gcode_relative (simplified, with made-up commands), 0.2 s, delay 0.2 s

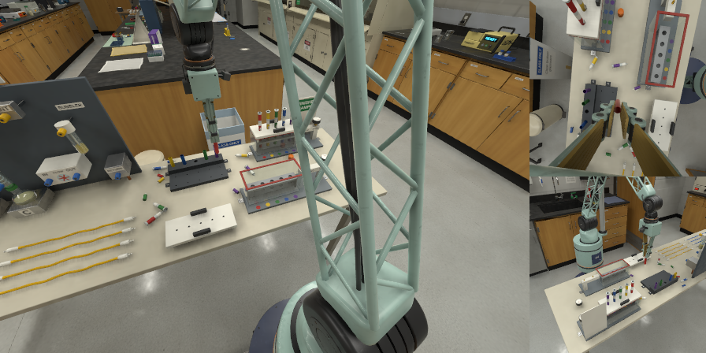R 705 18 253, 2 1 -100, -98 18 -2, 14. Base. Camera 51 170 682, 61 -35 -71, -50 -87 0

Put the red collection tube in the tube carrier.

G91 G1 X-47.5 Y-23.4 Z-3.1 A0.1 B-0.1 C0.3 S4.8
